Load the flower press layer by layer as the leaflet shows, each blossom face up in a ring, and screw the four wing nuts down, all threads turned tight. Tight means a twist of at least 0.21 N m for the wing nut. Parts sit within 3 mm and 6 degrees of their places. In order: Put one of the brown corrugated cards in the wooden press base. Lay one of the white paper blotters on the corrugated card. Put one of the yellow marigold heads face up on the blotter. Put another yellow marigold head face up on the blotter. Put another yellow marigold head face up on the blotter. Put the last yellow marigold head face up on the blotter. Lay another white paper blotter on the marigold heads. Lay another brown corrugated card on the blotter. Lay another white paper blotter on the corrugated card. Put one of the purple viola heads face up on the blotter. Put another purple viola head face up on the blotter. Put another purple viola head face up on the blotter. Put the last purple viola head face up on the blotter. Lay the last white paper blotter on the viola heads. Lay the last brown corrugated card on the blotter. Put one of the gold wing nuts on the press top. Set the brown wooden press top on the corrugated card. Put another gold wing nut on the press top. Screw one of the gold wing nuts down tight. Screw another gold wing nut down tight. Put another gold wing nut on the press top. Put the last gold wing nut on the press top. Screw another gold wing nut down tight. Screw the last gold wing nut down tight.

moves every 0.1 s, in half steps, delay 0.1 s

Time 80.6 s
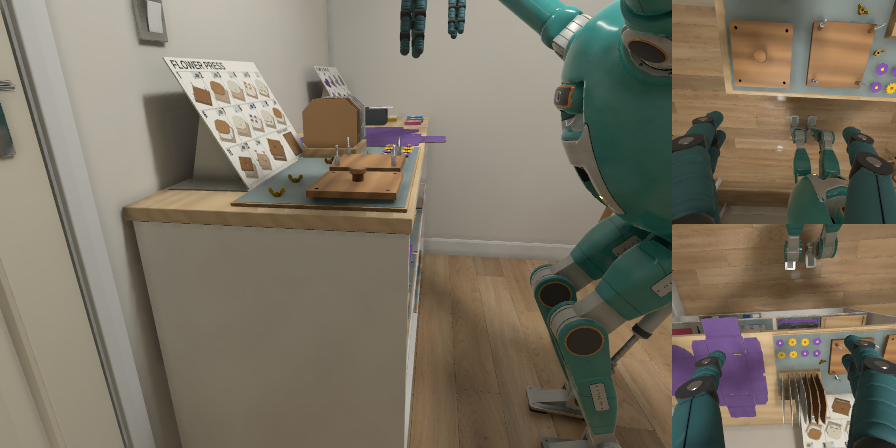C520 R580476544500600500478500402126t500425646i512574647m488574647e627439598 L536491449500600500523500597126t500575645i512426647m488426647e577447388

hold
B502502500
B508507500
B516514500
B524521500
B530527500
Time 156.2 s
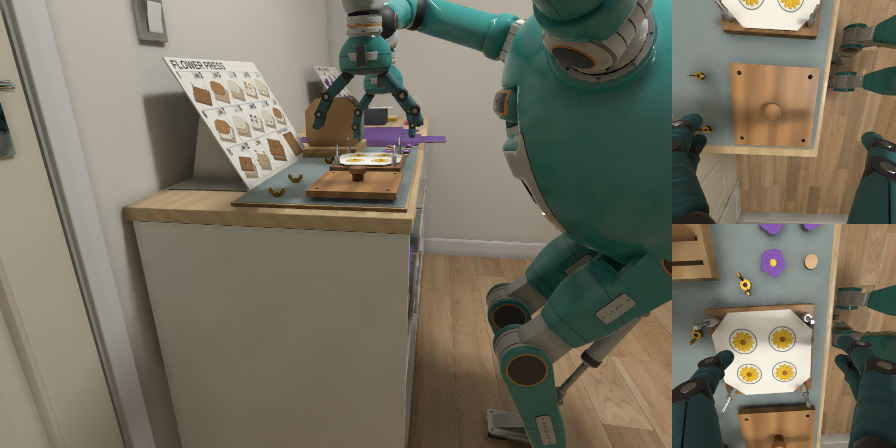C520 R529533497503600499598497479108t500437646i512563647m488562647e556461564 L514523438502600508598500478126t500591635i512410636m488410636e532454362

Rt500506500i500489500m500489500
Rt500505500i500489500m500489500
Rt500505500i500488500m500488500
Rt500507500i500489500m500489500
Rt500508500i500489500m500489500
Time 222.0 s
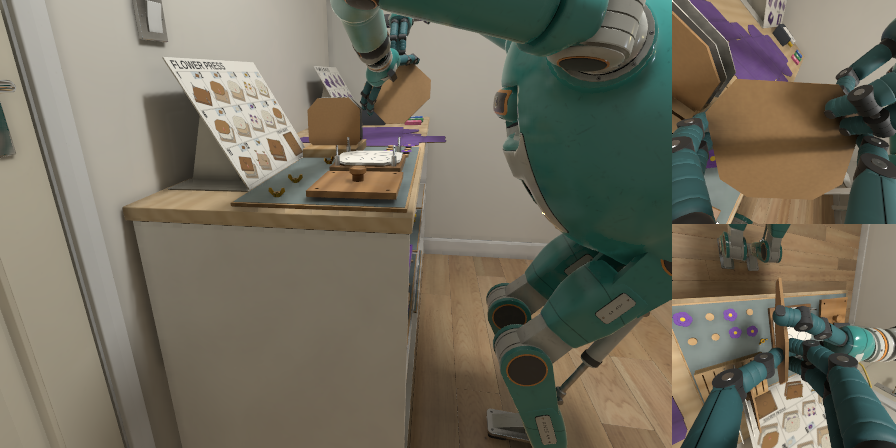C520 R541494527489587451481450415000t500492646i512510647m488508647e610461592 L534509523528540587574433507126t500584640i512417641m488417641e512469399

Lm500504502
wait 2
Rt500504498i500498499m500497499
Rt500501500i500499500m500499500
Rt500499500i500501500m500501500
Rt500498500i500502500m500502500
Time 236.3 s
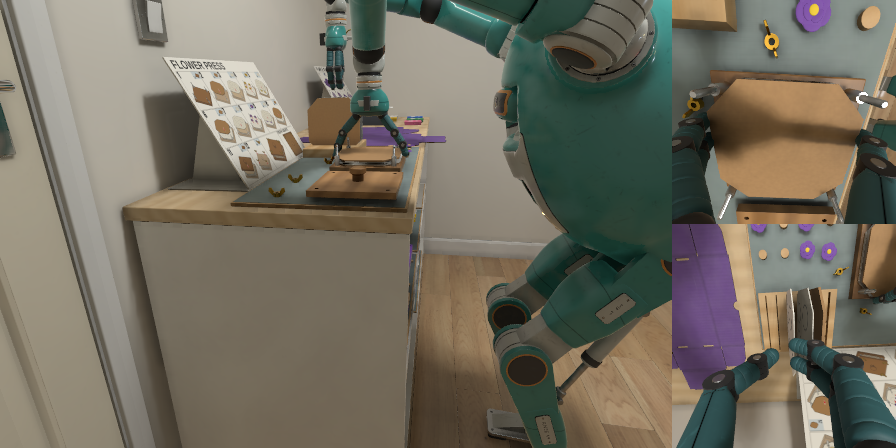C520 R502506556500600500478500402011t500486645i512514646m488514647e572456578 L518545495500600501597501478126t500585640i512418642m488418642e520454428

hold
hold
R498508493
R498518487
R498526487
R498526490
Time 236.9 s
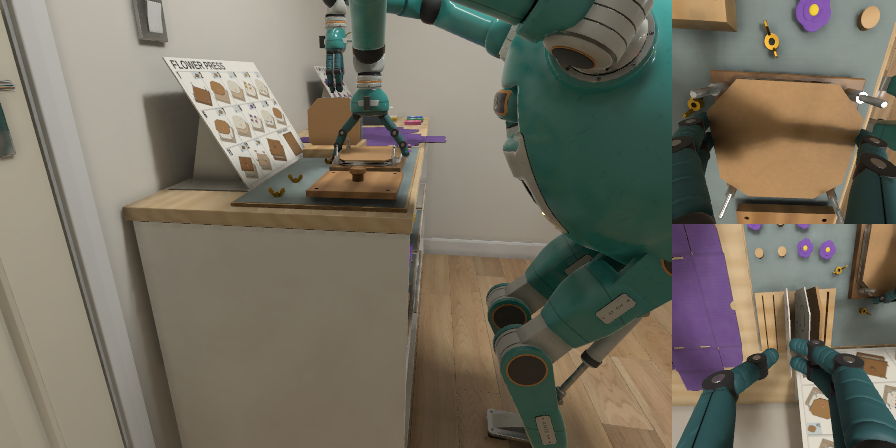C520 R501509554500600500478500402011t500485645i512514646m488514647e572457578 L518545495500600501597501478126t500585640i512418642m488418642e520454428

R500524497
R500520503
R500514503
R500510503
hold
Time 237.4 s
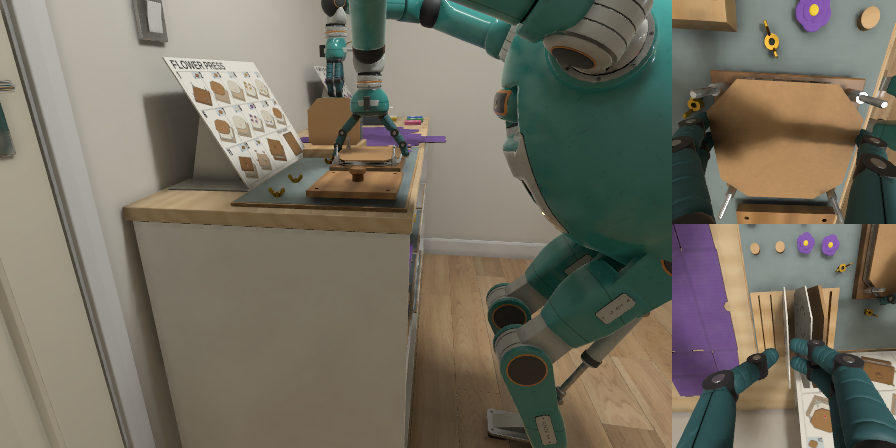C520 R501514554500600500478500402011t500485645i512514646m488514647e571459579 L518545495500600501597501478126t500585640i512418642m488418642e520454428

Rm500500499
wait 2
R500504500t500504500i500496500m500496500
R500506500
Rt500505500i500496500m500496500
R500502500t500505500i500496500m500496500
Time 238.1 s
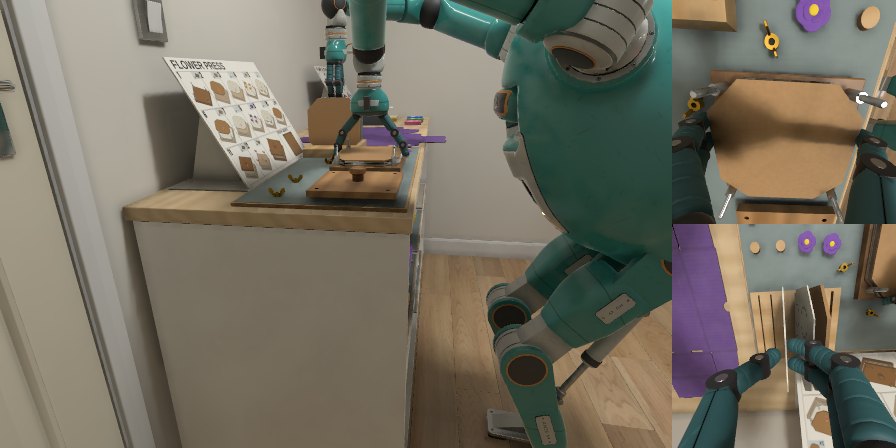C520 R501514554500600500478500402004t500489645i512510646m488510646e572459579 L518545495500600501597501478126t500585640i512418642m488418642e520454428

Rt500504500i500496500m500496500
Rt500504500i500496500m500496500
Rt500501500i500501500m500499500
Rt500503498i500499499m500499499
hold
Rt500504498i500497499m500497499
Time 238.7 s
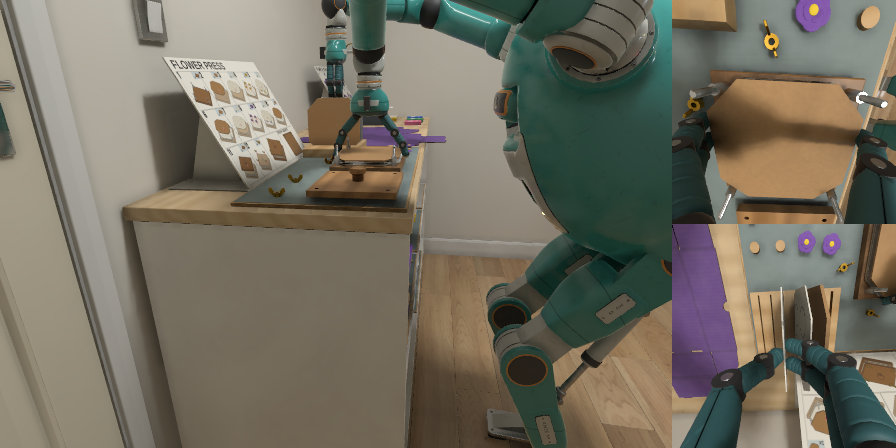C520 R501514554500600500478500402000t500492645i512508646m488508646e572459579 L518545495500600501597501478126t500584640i512418642m488418642e520454428

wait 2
Lt500498501i500501500m500502501
Lt500499500i500500501m500500501
Lt500502499i500498499m500498499
Lt500503498i500497498m500497498
Lt500504498i500496497m500496497
Lt500506495i500494495m500494495
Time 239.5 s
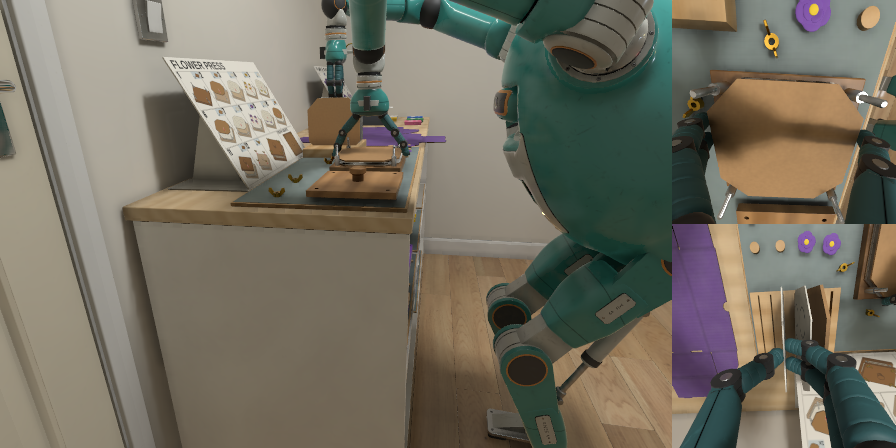C520 R501514554500600500478500402000t500492645i512508646m488508646e572459579 L518545495500600501597501478126t500587639i512415640m488416641e520454428

Lt500504496
hold
hold
hold
R500498500 L500492500
R500490500 L500478500
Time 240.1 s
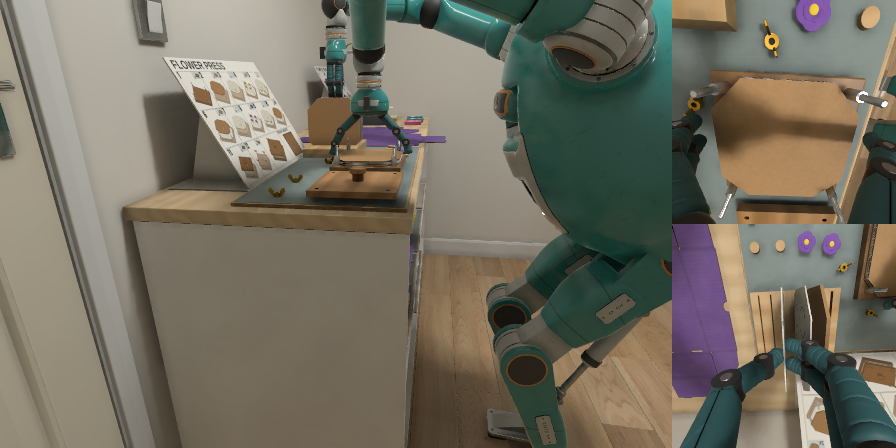C520 R501514554500600500478500402000t500492645i512508646m488508646e572459579 L518545495500600501597501478126t500591635i512410636m488410636e520454428

R506478497 L503454500507500498500
R518466495 L511430497514500497500
R541458492499500501500 L524412495527500493500e506460428
R563456489494500500500 L538404498544500489500e506464399
R585460485489500500500 L545406508555498486500e503482391
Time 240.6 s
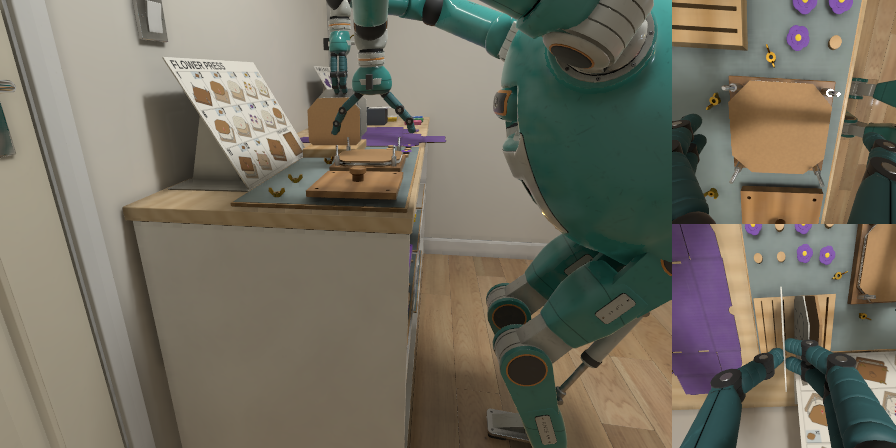C520 R508507553499600499478499402000t500492645i512508646m488508647e578456582 L522528495503598517597501478126t500591635i512410636m488410636e522446412

R596464479482502505500 L547418523556498485500
R602468479472500506500 L543432547555500486500
R603472480462500508500 L536442574552500487500
R592478483456500508500 L531450589548500488500e489518514
R576484488453500508500 L527458593545500488500e489516531
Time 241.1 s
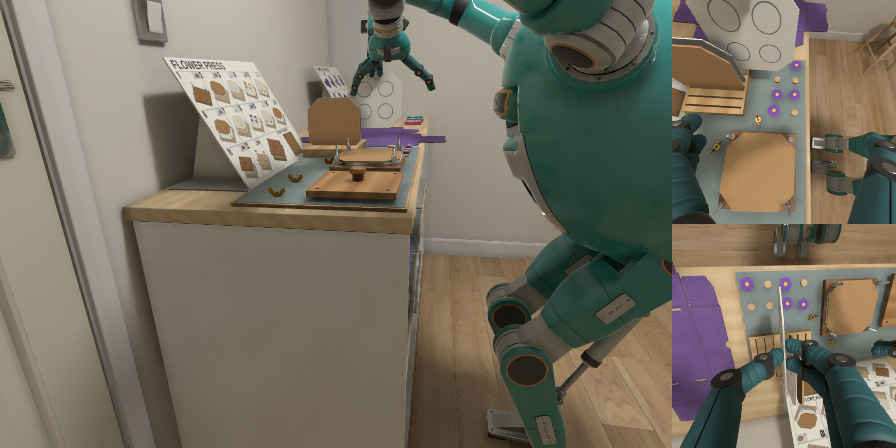C520 R534498547493597475479474406000t500492645i512508646m488508647e606460594 L534507509514576563598500479126t500591635i512410636m488410636e520448401

R558488489459500508500 L524468587541500490500e491514541
R537494494473500505500 L518482573534500491500e494512541
R517498497486498500500 L512494554525500494500e496508533
R504500499 L506502534517500497500
L503506517510500498500
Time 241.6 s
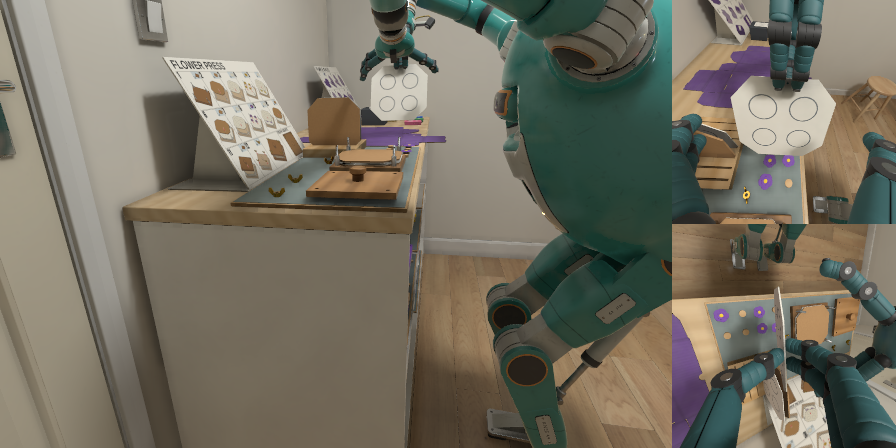C520 R545495544489587452481450415000t500492645i512508646m488508647e619465597 L540501529519552583598500478126t500591635i512410636m488410636e519451410

hold
hold
hold
R500500500
hold
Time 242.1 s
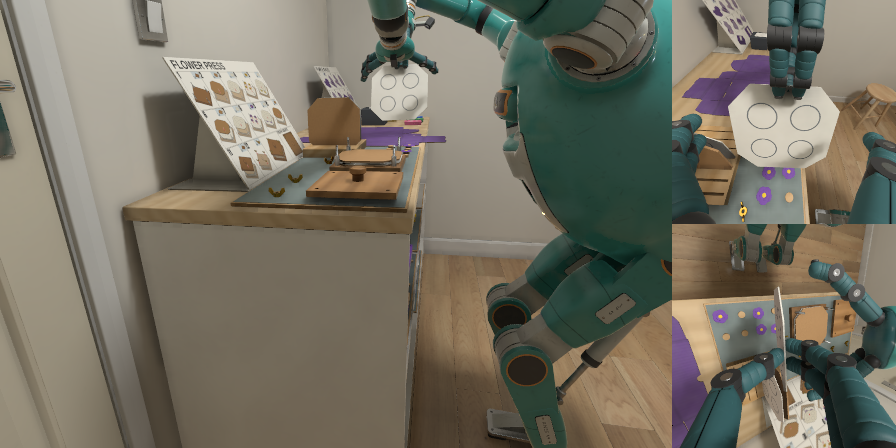C520 R545495544489587452481450415000t500492645i512508646m488508647e619465597 L540501531519550585598500478126t500591635i512410636m488410636e519451411

hold
L502506507504500499500
L502514516510500498500
L505520524515500496500
L506524528517500494500
L506522528511498497500
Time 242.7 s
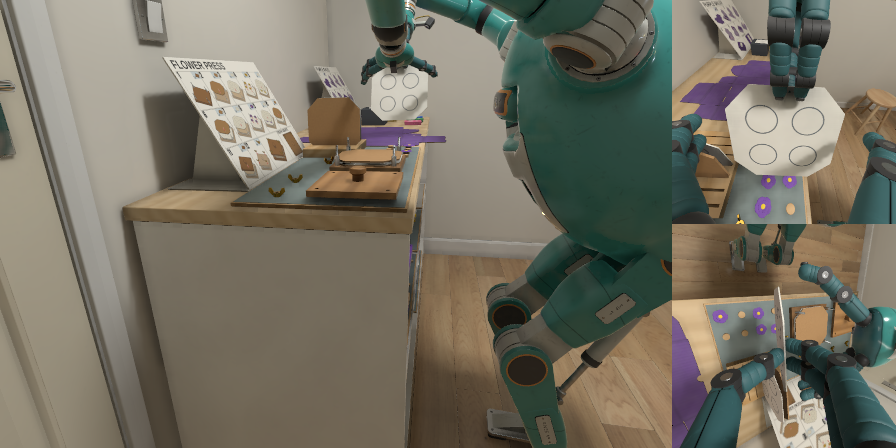C520 R545495544489587452481450415000t500492645i512508646m488508647e619465597 L541505535521542588597499478126t500591635i512410636m488410636e520449417

Rt500503499m500496498 L505516527507498498500
R500500500499500501500 L503510520
L502508513
L502502507
hold
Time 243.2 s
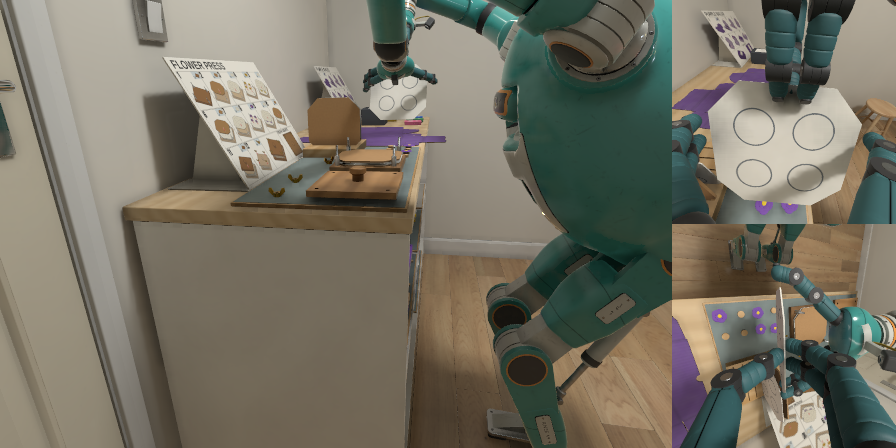C520 R545495544489587451481450416000t500492645i512508646m488507646e619465597 L542508540521538590598499478126t500591635i512410636m488410636e523447425

hold
hold
Lt500492506i500508506m500507506
Lt500489508i500511508m500510508
Lt500488508i500512508m500512508
Lt500498501i500502501m500503501
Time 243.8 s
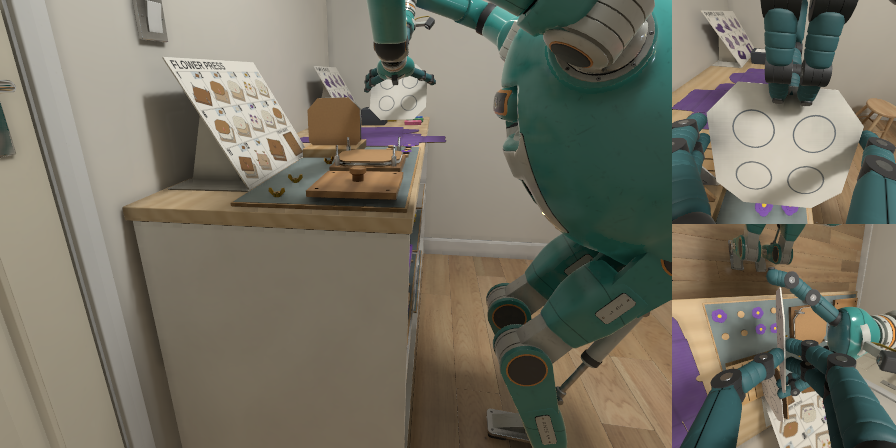C520 R545495544489587451481450416000t500492645i512508646m488507646e619465597 L542508540520538590598499478126t500584640i512417641m488416641e523447425

Lt500498501i500501500m500502500
Lm500501500
Lt500496502i500503501m500503501
Lm500503502
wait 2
Rt500502500i500498500m500499500
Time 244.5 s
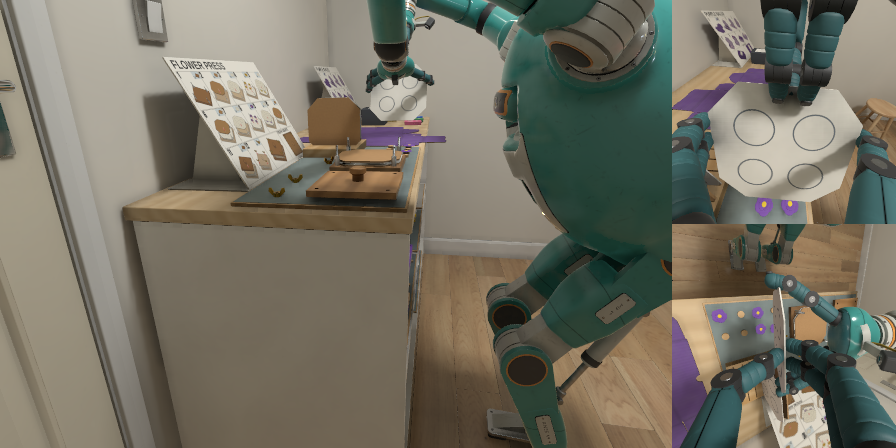C520 R545495544489587451481450416000t500492646i512508647m488508646e619465597 L542508540520538590598499478126t500584641i512417641m488417642e523447425

Rt500499500i500499500m500499500
Rt500498500i500501500m500501500
Rt500497500i500503500m500503500
Rt500496500i500505500m500504500
Rt500495500i500505500m500505500
Ri500503500
hold
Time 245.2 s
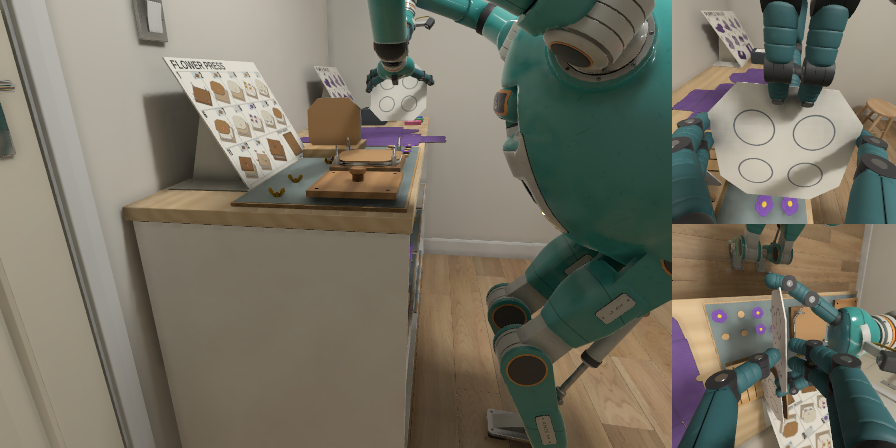C520 R545495544489587451481450416010t500486646i512514647m488513646e619465597 L542508540520538590598499478126t500584641i512417641m488417642e523447425

hold
Rm500501500
R503496503503500500500 L499502499
R503488508506496500500 L499508496
R504482513514486500500 L496514485494500503500
R509480517528474500500 L490520468485500504500
R510484515541464501500 L484518451472500506500
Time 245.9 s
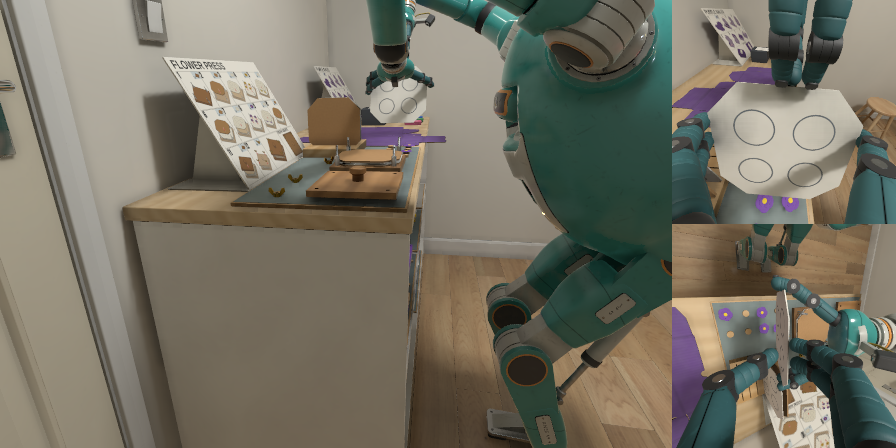C520 R546493547492590458487457411011t500485646i512514647m488514646e616463596 L541510538520541589598500478126t500584641i512417641m488417642e523447422

R510494513547456501500 L478518434461502509500
R510508513548450502500e464476488 L471518424455500512500e475534437
R511532511541442504500e482486493 L468520416446500512500e499496460
R513558513530432504500e497502500 L469520411441502512500e511472480
R513586515516424501500 L463528417438502512500
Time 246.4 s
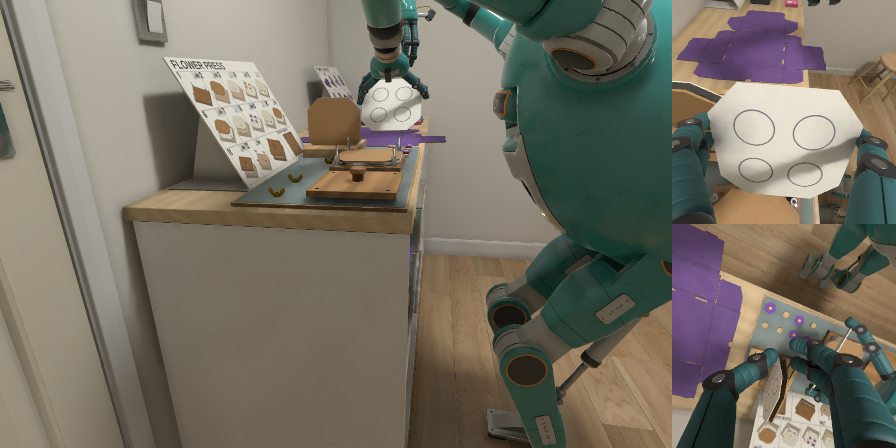C520 R550496551500600495534496406011t500485646i512514647m488514646e609459594 L533516517514575565598500479126t500584641i512417641m488417642e519450408

R509602514506420500500 L457538427437502514500
R510610513501420501500 L454546441437502514500
R510610513499422501500 L455548454442502514500
R510606513500428500500 L466548467452502512500
R507596510500440500500 L474544478462500510500e512502562
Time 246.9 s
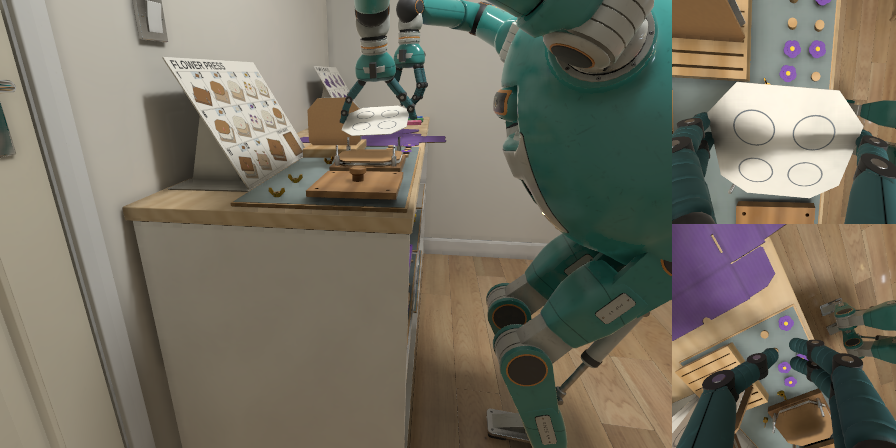C520 R552525555500600500588500453011t500485646i512514647m488514646e614466597 L522528499504599516597499478126t500584641i512417641m488417642e521448420

R506580506499458501500 L486532489476500507500e512500548
R503560503499476501500 L494518497487500504500
R503538500500490500500
R500522500 L500502500
R500510500
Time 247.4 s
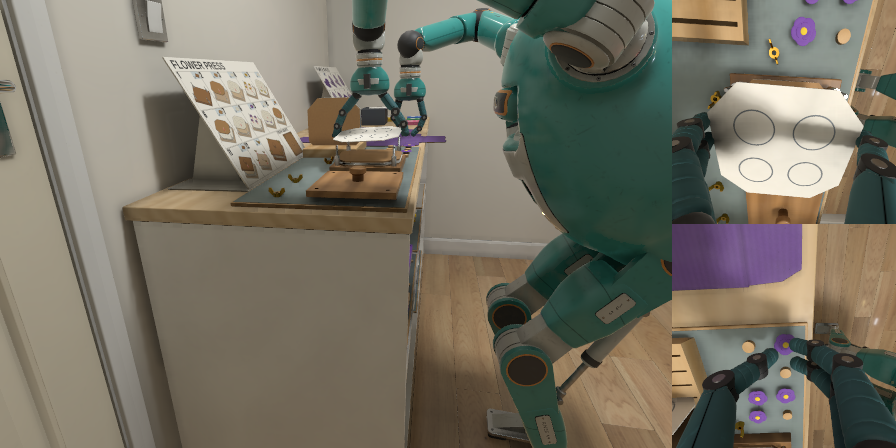C520 R553542556500600500598500479011t500485646i512514647m488514646e613469598 L519534496500600500598500478126t500584641i512417641m488417642e523449427

hold
hold
hold
hold
R499510499t500495500i500505500m500505500 L500506500496500501500i500504502m500502501
R499518499500500497500t500488500i500512500m500512500 L501512501493498504500
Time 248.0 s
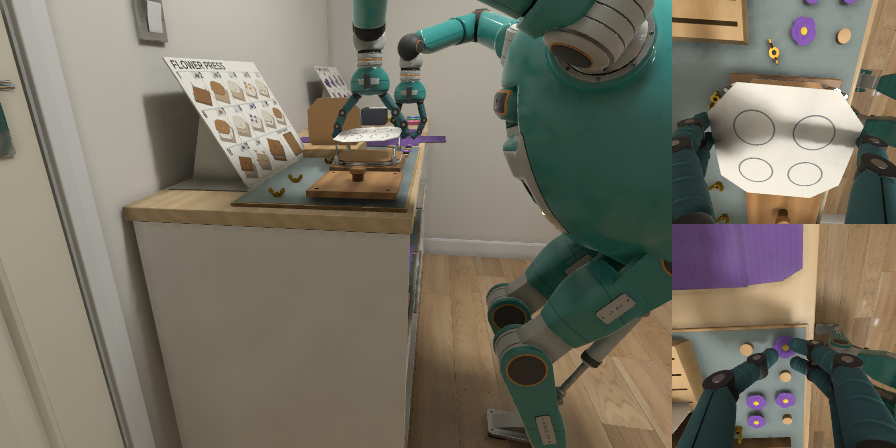C520 R553543556500600500598500479012t500485646i512514647m488514646e613469598 L519534496500600500598500478126t500584641i512417641m488417642e523449428

R499524499 L501520501490496507500
R499524499500502497500 L500526500490496507500
R500520500 L501534499
R500516500 L501536499
L500530500
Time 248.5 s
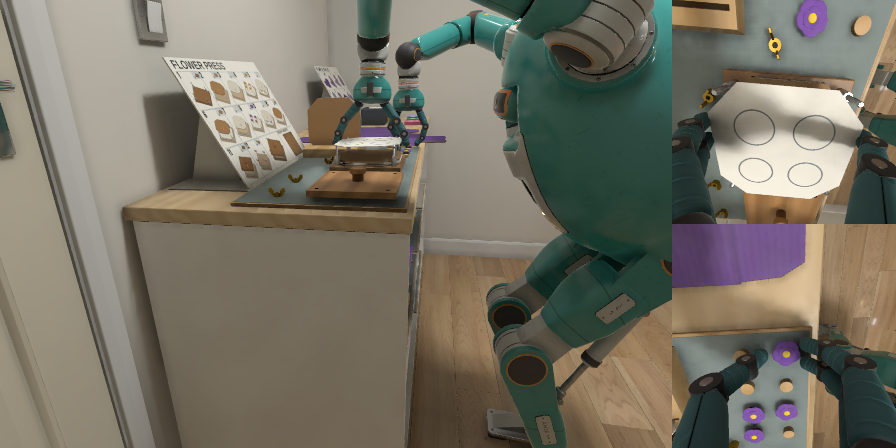C520 R553549556502600500598498478035t500473646i512525647m488526647e610470598 L519541496495600493598503480126t500584641i512418641m488417642e524452433

Rt500499500 L501520501
L500510500
hold
Rt500498500
L500500500
